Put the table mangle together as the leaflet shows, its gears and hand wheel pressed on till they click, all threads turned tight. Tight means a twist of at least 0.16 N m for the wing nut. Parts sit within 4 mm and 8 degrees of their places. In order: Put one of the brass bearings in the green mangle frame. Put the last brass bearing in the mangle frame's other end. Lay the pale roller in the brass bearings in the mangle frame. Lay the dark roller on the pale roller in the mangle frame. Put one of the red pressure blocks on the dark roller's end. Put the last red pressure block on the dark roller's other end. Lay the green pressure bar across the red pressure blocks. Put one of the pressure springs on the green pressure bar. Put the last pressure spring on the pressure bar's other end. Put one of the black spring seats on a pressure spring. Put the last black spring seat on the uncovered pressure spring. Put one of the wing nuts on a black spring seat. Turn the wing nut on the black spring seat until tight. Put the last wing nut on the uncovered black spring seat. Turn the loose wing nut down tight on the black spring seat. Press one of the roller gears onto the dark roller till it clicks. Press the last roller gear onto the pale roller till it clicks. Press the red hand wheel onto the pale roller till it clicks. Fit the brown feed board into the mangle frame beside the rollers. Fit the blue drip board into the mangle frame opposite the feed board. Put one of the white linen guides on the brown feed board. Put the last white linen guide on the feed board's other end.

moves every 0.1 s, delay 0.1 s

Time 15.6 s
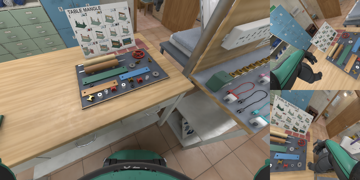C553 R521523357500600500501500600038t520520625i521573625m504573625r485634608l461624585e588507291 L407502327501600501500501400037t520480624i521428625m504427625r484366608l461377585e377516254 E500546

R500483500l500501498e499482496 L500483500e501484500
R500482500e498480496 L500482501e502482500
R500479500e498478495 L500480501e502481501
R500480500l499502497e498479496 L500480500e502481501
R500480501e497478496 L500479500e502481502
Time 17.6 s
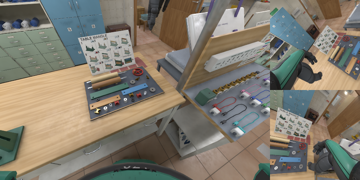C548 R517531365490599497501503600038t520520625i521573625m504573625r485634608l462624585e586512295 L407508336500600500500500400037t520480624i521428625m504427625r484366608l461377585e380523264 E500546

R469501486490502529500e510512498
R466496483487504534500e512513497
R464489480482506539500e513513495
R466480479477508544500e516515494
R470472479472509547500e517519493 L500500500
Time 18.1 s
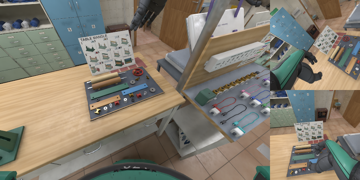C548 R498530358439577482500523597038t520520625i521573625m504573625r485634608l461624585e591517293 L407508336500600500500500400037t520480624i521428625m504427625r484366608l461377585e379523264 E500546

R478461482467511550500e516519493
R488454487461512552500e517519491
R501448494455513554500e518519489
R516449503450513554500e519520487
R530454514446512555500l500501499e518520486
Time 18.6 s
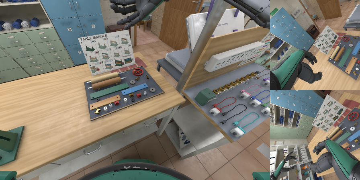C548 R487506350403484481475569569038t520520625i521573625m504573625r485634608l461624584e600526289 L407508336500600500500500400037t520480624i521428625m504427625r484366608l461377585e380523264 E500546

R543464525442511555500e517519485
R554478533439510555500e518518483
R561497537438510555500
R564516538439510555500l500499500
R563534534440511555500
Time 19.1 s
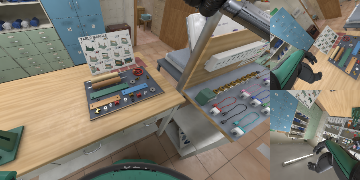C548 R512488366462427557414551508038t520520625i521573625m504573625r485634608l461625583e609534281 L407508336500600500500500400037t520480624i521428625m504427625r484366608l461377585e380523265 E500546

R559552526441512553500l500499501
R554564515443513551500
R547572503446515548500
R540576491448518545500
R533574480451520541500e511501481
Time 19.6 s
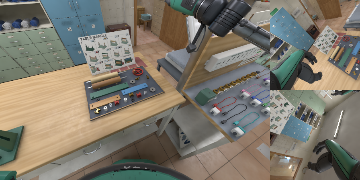C548 R544519378519512598408466522038t520520625i521573625m504573625r485634608l461624585e617541270 L407508336500600500500500400037t520480624i521428625m504427625r484366608l461377585e380523265 E500546

R526570471455521536500
R521564464458521531500
R516556460462521526500
R513547459466521520500
R510538460470519516500
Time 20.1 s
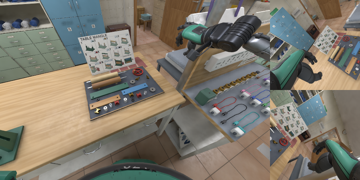C548 R557557361514586549456462581038t520520625i521573625m504573625r485634608l461624585e622541260 L407508336500600500500500400037t520480624i521428625m504427625r484366608l461377585e380523265 E500546

R507530463474517512500
R505523468479514509500
R504516474484511506500
R503511481489507504500
R501506489493504502500
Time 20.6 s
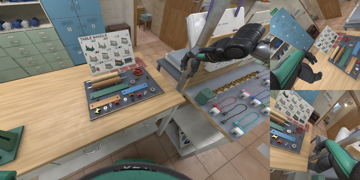C548 R560573341502600506488494599038t520520625i521573625m504573625r485634608l461624585e624540255 L407508336500600500500500400037t520480624i521428625m504427625r484366608l461377585e380523265 E500546

hold
hold
hold
hold
L508510500501502499500
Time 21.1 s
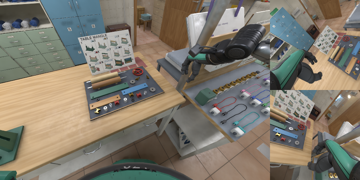C548 R561575338500600500492500600038t520520625i521573625m504573625r485634608l461624585e624540255 L407508336500600500500500400037t520480624i521428625m504427625r484366608l461377585e380523265 E500546

L517521500501504499500
L525531500501505498500
L531537500501506498500
L533541500501507497500
L534542500501507497500
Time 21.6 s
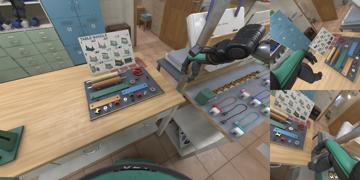C548 R561574338500600500492500600038t520520625i521573625m504573625r485634608l461624585e624540255 L417520336502600501493501400037t520480624i521428625m504427625r484366608l461377585e377528260 E500546

L534542500501507497500
L534542500501507497500e495505487
L533541500501507497500
L533541500501507497500
L533542500501507497500
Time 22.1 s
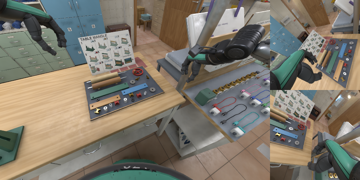C548 R561575338500600500492500600038t520520625i521573625m504573625r485634608l461624585e624540255 L435542336507600502480504402037t520480624i521428625m504427625r484366608l461377585e375532255 E500546

L534542501501507497500
L534541501501507497500
L534541500501507497500
L533542500501506497500
L534541500501506497500
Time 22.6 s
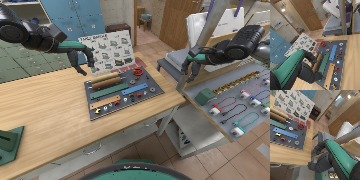C548 R561575338500600500492500600038t520520625i521573625m504573625r485634608l461624585e624540255 L453564336512599502468506405037t520480624i521428625m504427625r484366608l461377585e376538258 E500546

L534541501501507497500
L533541501501507497500
L533542501501507497500
L534542500500507497500
L534541501500507497500e516522515
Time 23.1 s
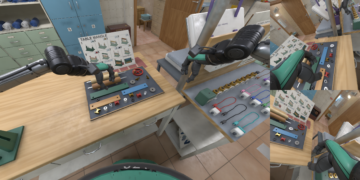C548 R561575338500600500492500600038t520520625i521573625m504573625r485634608l461624585e624540255 L471586336518598501457509410037t520480624i521428625m504427625r484366608l461377585e382549265 E500546

L533541501500507497500e517521514
L533541501501506497500e519523513
L533541501501506497500
L531538501500506497500
L527534501500506498500
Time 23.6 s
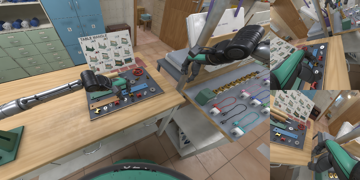C548 R561575338500600500492500600038t520520625i521573625m504573625r485634608l461624585e624540255 L489608336523597498446511416037t520480624i521428625m504427625r484366608l461377585e392562273 E500546

L520526501500504498500
L514518501500503499500
L507509500
hold
hold
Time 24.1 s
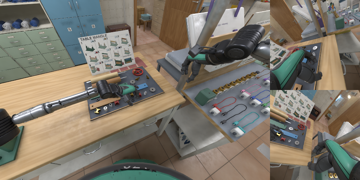C548 R561575338500600500492500600038t520520625i521573625m504573625r485634608l461624585e624540255 L499621336525597496440512421037t520480624i521428625m504427625r484366608l461377585e399569276 E500546

hold
hold
B500500501
B500502508
B501505522
B502508539
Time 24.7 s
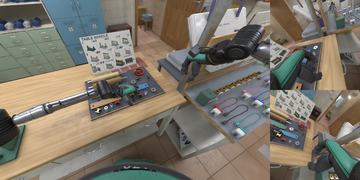C548 R560575338500600500492500600038t520520625i521573625m504573625r485634608l461624585e624540254 L499621336525597496440512421037t520480624i521428625m504427625r484366608l461377585e399569276 E500546

B503511553
B503514563
B503515569
B503515572
B503515570
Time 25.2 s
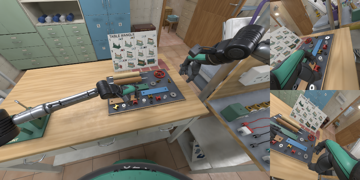C548 R561575338500600500492500600038t520520625i521573625m504573625r485634608l461624585e626540251 L499621335525597496441512421037t520480624i521428625m504427625r484366608l461377585e401569278 E500546

B503514564
B503512554
B502509540
B501505524
hold
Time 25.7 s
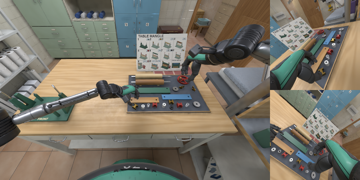C548 R561575338500600500492500600038t520520625i521573625m504573625r485634608l461624585e625540254 L499621335525597496441512421037t520480624i521428625m504427625r484366608l461377585e401569276 E500546

hold
hold
hold
hold
hold
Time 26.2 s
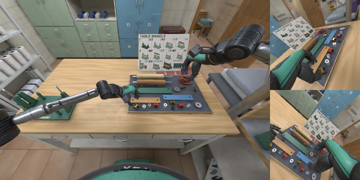C548 R561575338500600500492500600038t520520625i521573625m504573625r485634608l461624585e624540255 L499621336525597496441512421037t520480624i521428625m504427625r484366608l461377585e399569276 E500546

hold
hold
L505508501
L509517502501500500500
L510522502
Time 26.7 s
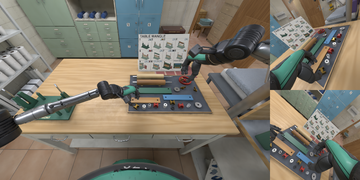C548 R561575338500600500492500600038t520520625i521573625m504573625r485634608l461624585e624540255 L499622336525597496441512421037t520480624i521428625m504427625r484366608l461377585e400569276 E500546

L507523501
L504521501501500500500
L501520500
L500517500
L500514500
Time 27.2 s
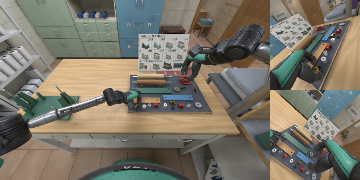C548 R561575338500600500492500600038t520520625i521573625m504573625r485634608l461624585e624540255 L503634336525597497440513421037t520480624i521428625m504427625r484366608l461377585e405575275 E500546

L500508500
L500503499
hold
hold
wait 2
Lt501490500i501503501m499504501
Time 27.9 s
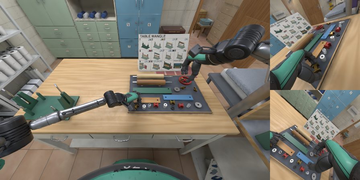C548 R561575338500600500492500600038t520520625i521573625m504573625r485634608l461624585e624540255 L503637336525597497440513421037t520480624i521428625m504427625r484366608l461377585e406576275 E500546

Lt500490500i501505500m499506499
Lt500489500i501505500m500507499
Lt500488499i500507499m500507498
Lt500486497i500507498m501507497
Li499507498m501507497
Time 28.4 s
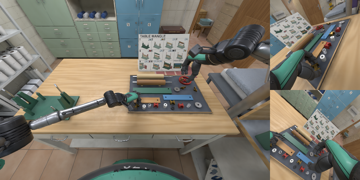C548 R561575338500600500492500600038t520520625i521573625m504573625r485634608l461624585e624540255 L503637336525597497440513421023t521471625i523432626m503433625r484366608l461377585e406576275 E500546

hold
Lt499487497
hold
hold
R500505501500496501500 L500489500
R501510502500491501500 L500478500
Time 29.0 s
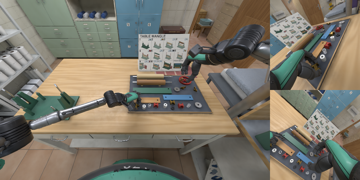C548 R561575338500600500491500600038t520520625i521573625m504573625r485634608l461624585e624540255 L503637336525597497440513421023t521471625i522432625m504434624r484366608l461377585e405576275 E500546

R502515503500486502500 L500468500
R502518504500483503500 L500465499
R501520504499482503500 L500469500
R502521504499482502500 L500478500e496490505
R502521505500482503500 L500488500e497493504
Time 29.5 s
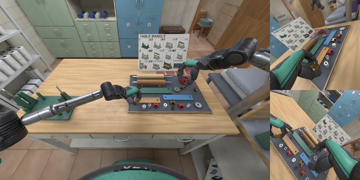C548 R561584340496600498464500593038t520520625i521573625m504573625r485634608l461624585e625541252 L503622336525597498441513421023t521471625i522432625m504434624r484366608l461377585e403572276 E500546

R502520505500482503500
R501520505499482502500
R501520505499482502500 L500499500
R501520505499482502500
R502520504499482502500
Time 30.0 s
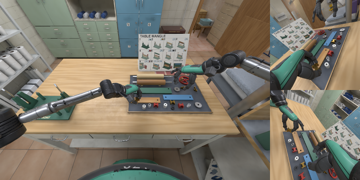C548 R562594342493600495438500579038t520520625i521573625m504573625r485634608l461624585e624544254 L503619336525597498440513421023t521471625i522432625m504434624r484366608l461377585e402570277 E500546

R502521504498482502500
R501520505498482502500
R501520505498482501500
R501520505498482501500
R501520505498482501500
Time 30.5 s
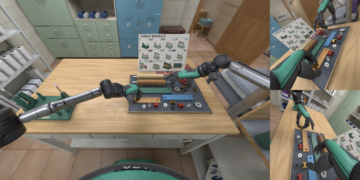C548 R563606344492599488414500551038t520520625i521573625m504573625r485634608l461624585e619552261 L503619336525597498440513421023t521471625i522432625m504434624r484366608l461377585e402570277 E500546

R501520505498482501500
R501521505498482500500e481509523
R500520505498482500500
R500518505498483500500
R500516504498485500500
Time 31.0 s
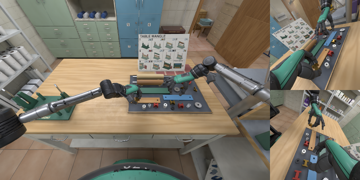C548 R563617346495598482402499521038t520520625i521573625m504573625r485634608l461624585e609558273 L503620336525597498440513421023t521471625i522432625m504434624r484366608l461377585e402570277 E500546

R500512503499489500500
R500508502499492500500
R501505500
R500502500
hold
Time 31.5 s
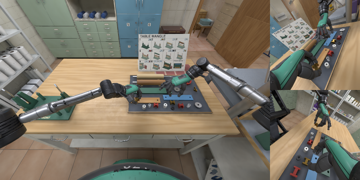C548 R563622347498598479400499505038t520520625i521573625m504573625r485634608l461624585e601561280 L503620336525597497440513421023t521471625i522432625m504434624r484366608l461377585e402570277 E500546

hold
hold
R500499500
hold
R500498500
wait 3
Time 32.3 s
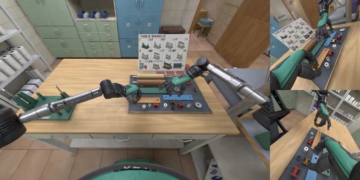C548 R563622348498598479400499506038t520520625i521573625m504573625r485634608l461624585e601561280 L503620336525597497440513421023t521471625i522432625m504434624r484366608l461377585e402570277 E500546

R501512496500499499500
R502524492499499499500
R502529493
R501526497
R500523499
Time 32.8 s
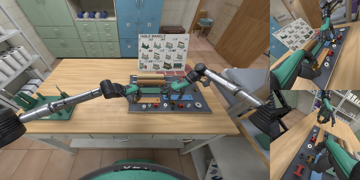C548 R564631345499597478400500505038t520520625i521573625m504573625r485634608l461624585e600563279 L503620336525597497440513421023t521471625i522432625m504434624r484366608l461377585e402570277 E500546

R500519500
R499511500
R500504500
hold
hold
Rt500501500i500496500m500496500
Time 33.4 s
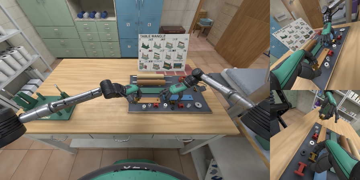C548 R564638345499598478400500505038t520520625i521573625m504573625r485634608l461624585e597566280 L503620336525597497440513421023t521471625i522432625m504434624r484366608l461377585e402570277 E500546

Rt500509500i501497500m499496500
Rt500511500i501495500m500494499
Rt500511499i501494499m500494498
Rt501513498m500494498
Rt500514497i500494499m500494498
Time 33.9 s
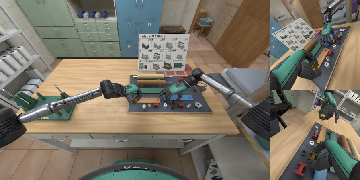C548 R564637345499598478400500505024t520528625i522568625m504567624r485634608l461624585e597566280 L503620336525597497440513421023t521471625i522432625m504434624r484366608l461377585e402570277 E500546

Rm500494498
hold
Ri500493499
hold
hold
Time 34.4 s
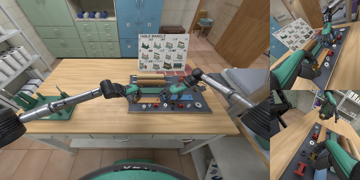C548 R564637345499598478400500505023t521530625i523568626m503567624r485634608l461624585e597566280 L503620336525597497440513421023t521471625i522432625m504434624r484366608l461377585e402570277 E500546

R500489500 L492496500500495500500
R500478500 L483491500500490500500
R500468500e513486497 L475487500500485500500
R500464499 L471486500500483500500
R500468499 L469484500500481500500
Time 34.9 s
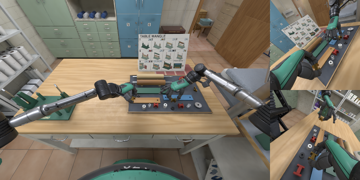C548 R564628345499598478400500505023t521530625i523568626m503567624r485634608l461624585e600563279 L495616337525597501454513412023t521471625i522432625m504434624r484366608l461377585e398570274 E500546

R500478499 L469484500500481500500
R500488500 L469484500500481500500
L469484501500481500500
L469485500500481500500
L469484500500481500500
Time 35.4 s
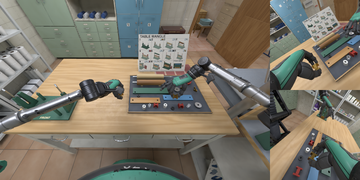C548 R564620345499598478400500505023t521530625i523568626m503567624r485634608l461624585e604560278 L479608337524597510487514402023t521471625i522432625m504434624r484366608l461377585e390567266 E500546

L469484500499481500500
L469484500499481500500
L469484500499481501500e491489496
L469484500500481501500
L469484501500481500500
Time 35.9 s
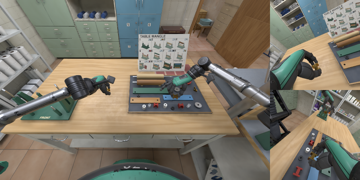C548 R564620345499598478400500505023t521530625i523568626m503567624r485634608l461624585e604560278 L462599338519597517521513403023t521471625i522432625m504434624r484366608l461377585e385562261 E500546

L469484500500481500500
L470485500499481500500
L470485500499481500500
L469485501499481500500
L469486501500481500500
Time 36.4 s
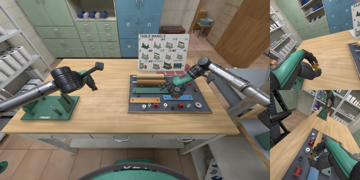C548 R564620345499598478400500505023t521530625i523568626m503567624r485634608l461624585e604560278 L447592338514597522550512414023t521471625i522432625m504434624r484366608l461377585e382558259 E500546

L469487501500481500500
L469488500500481501500
L470489500499481501500e499494503
L470490501499481500500
L470490501500481500500
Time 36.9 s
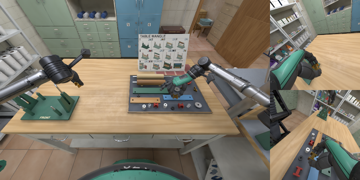C548 R564620345499598478400500505023t521530625i523568626m503567624r485634608l461624585e604560278 L429585339504597525579512439023t521471625i522432625m504434624r484366608l461377585e381555259 E500546

L470492501500481500500
L470493501500481500500
L470495501500481500500
L470496501500481500500
L470497501500481500500
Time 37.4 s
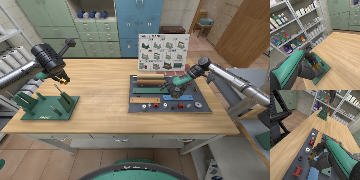C548 R564620345499598478400500505023t521530625i523568626m503567624r485634608l461624585e604560278 L413582340496597525595512470023t521471625i522432625m504434624r484366608l461377585e381554260 E500546

L472497501500483500500e499491504
L476498501500485501500e496482504
L481498501500488501500e496483503
L486498500500491500500e498487503
L493499499e498492500
